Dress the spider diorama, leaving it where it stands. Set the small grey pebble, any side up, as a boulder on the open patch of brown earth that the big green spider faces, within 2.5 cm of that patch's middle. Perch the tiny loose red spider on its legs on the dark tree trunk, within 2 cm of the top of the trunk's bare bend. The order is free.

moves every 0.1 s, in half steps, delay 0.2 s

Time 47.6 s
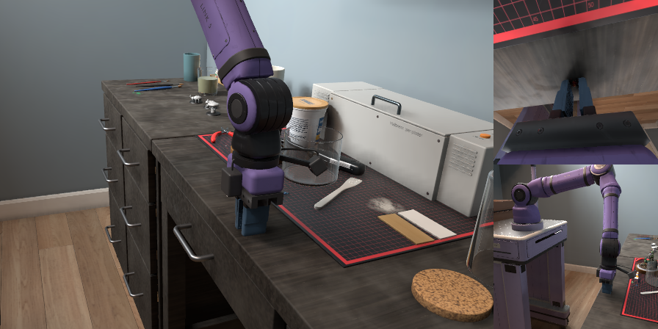C520 R504592416499600499542500409013e454463465

R499494501499500501497
R499484501
R503466509500496500500
R508450520500490500500e481470515
R516436540500480500500e473466526
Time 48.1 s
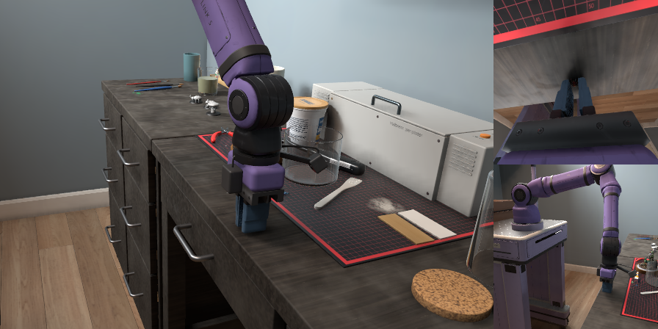C520 R504588417499600499543500410013e453461465

R526430561500468500500e467462532
R531426578500458500500e463462533
R534422587501452501500e463462533
R532424591503450500500e464466529
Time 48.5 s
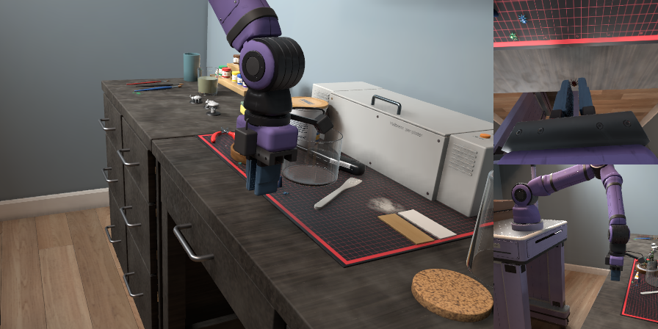C520 R510574429499600499562500421013e446453472

R530430597501450499500
R525442604500450500500
R518454608500452500500
R511468612500452500500e473498532
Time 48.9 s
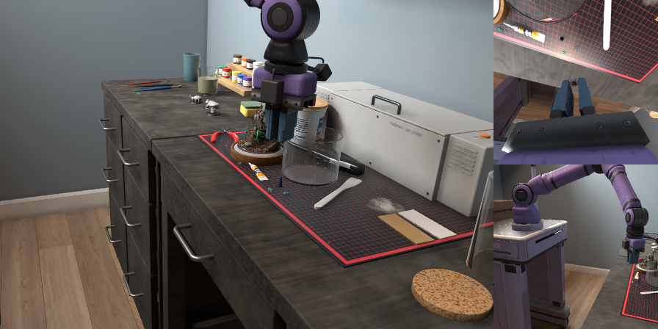C520 R517560450499600499587500450013e438446478

R505478617501452499500e473506535
R502488620501452499500e477512534
R502490615500456500500e481516529
R501496605500460500500e488520525
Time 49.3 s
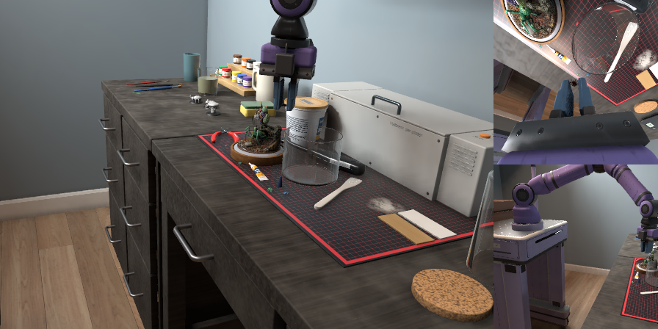C520 R519555475500600499599500484013e432446485

R500504586500464500500e494522520
R499514562501474499500e500524514
R499520534503486500500e503524509
R498518513e506518503
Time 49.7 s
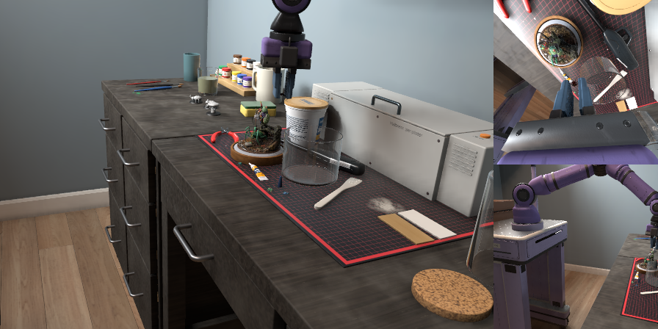C520 R519556494500600499599500510013e430450490

R500508503
hold
R499498499
hold
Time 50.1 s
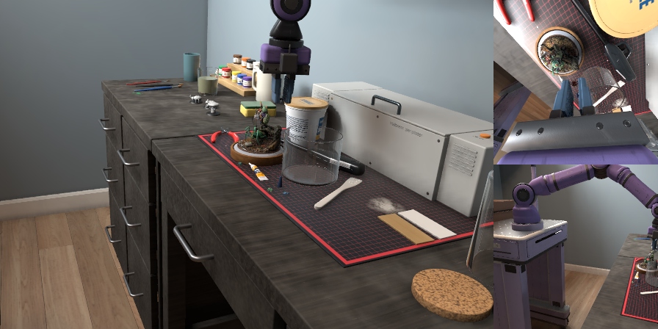C520 R519559496499600499599501512013e431453490

hold
hold
hold
R499498496
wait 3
R500514500499498499500
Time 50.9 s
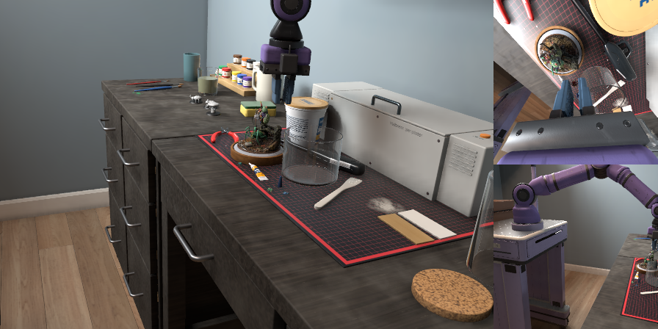C520 R519559496499600499599501512013e431453490

R500534500
R499546499499500499500
R499548499
R500538500
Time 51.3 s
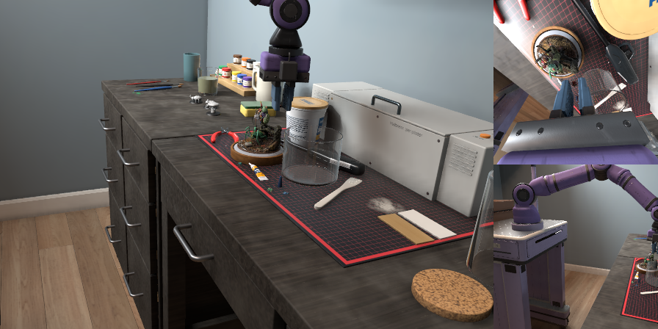C520 R520565496500600498599500513013e432457491

R499526499
R497510500
hold
hold
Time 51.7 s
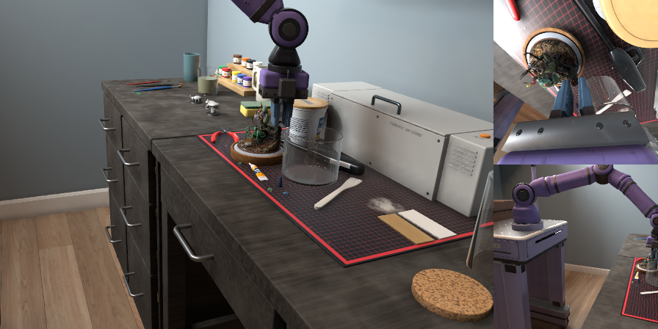C520 R520572496500600498599500513013e434461491

hold
R499500499
R499504499
hold
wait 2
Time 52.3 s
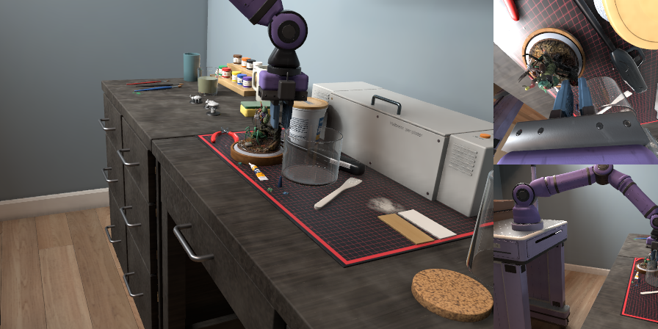C520 R520573496500600498599500513013e434461491

R497496500
R499492501
hold
hold
R497500500
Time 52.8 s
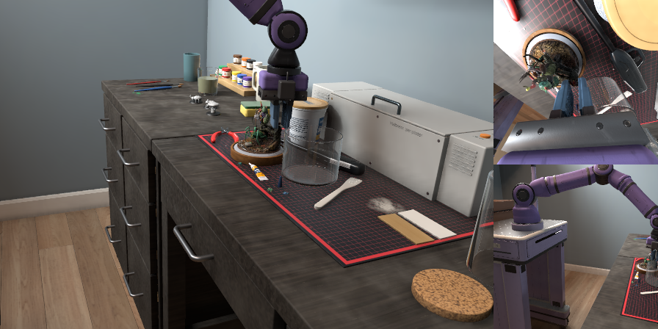C520 R520572496500600498599500513013e434461491

R497502500
R499502499
R499500499
hold
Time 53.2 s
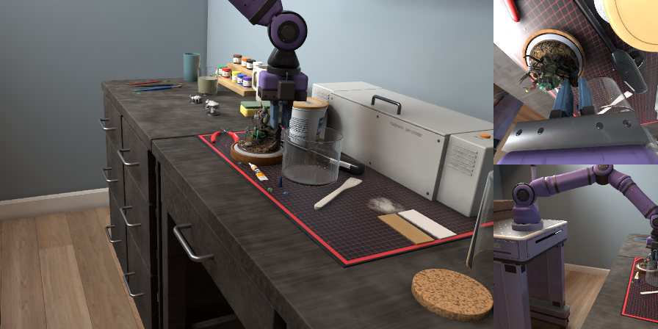C520 R520573496500600498599500513013e434461491

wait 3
R499498501
hold
hold
R497500500
Re496508507
hold
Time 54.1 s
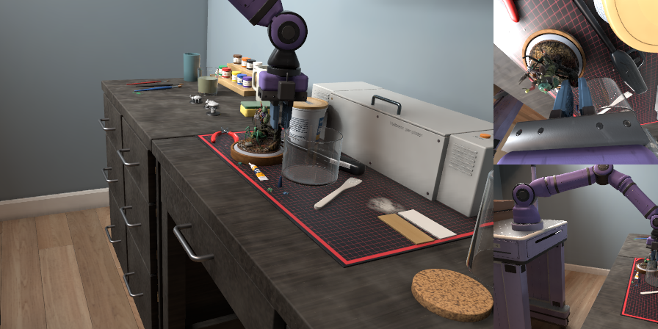C520 R520573496500600498599500513013e434461491

hold
hold
R500498497
hold
hold
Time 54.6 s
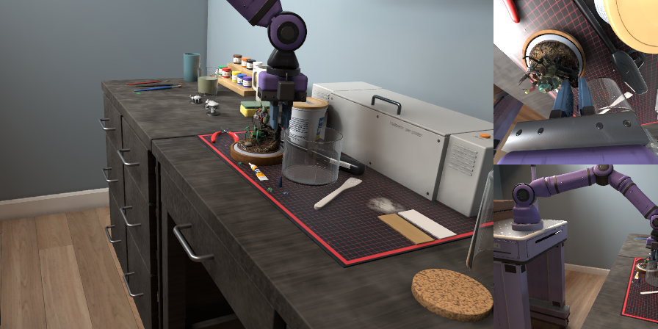C520 R519573496500600499599500513013e434462492

R499496499
hold
hold
R499498499
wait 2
R499498499500500500505
hold
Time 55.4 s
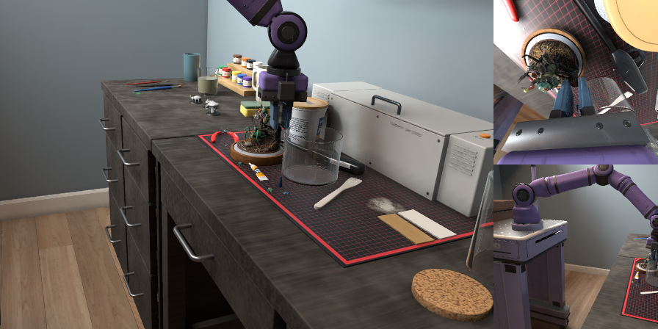C520 R519573496500600498599500513013e434462491

hold
hold
R499492499
R499484499
R497474500
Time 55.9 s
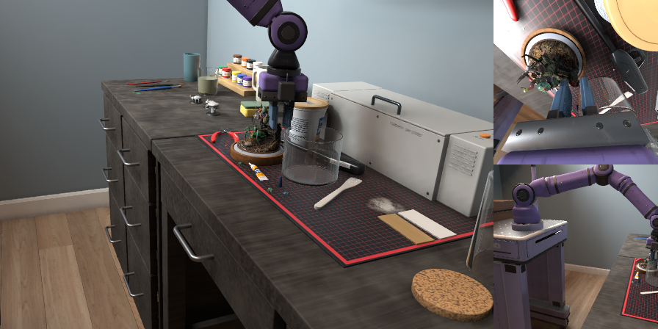C520 R520572496500600498599500513018e434462491

R497462500
R497446500
R499430499
R497426500e482462498
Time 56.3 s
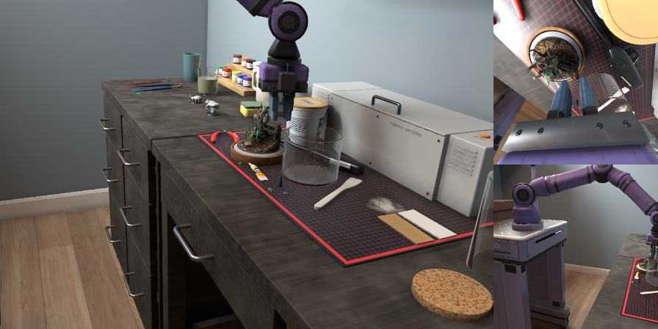C520 R519565496500600498599500513018e432456491

R499432499
R499444501
R499460499
R497476500
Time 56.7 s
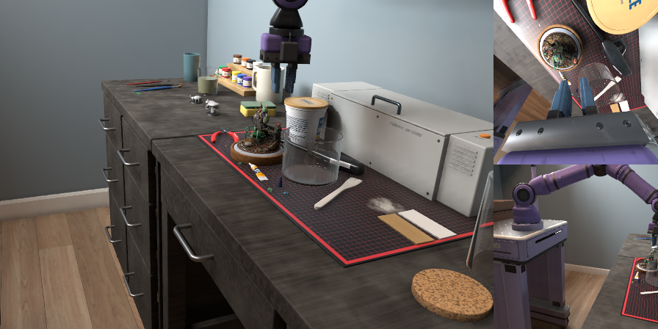C520 R519551496500600498599500513018e429448490

R499488499
hold
hold
hold
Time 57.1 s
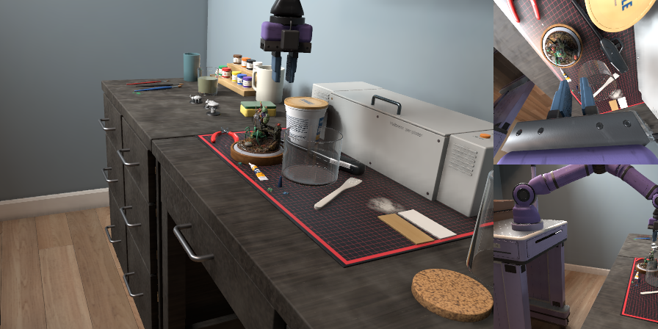C520 R519548496500600498599500513018e428446490

hold
hold
hold
hold
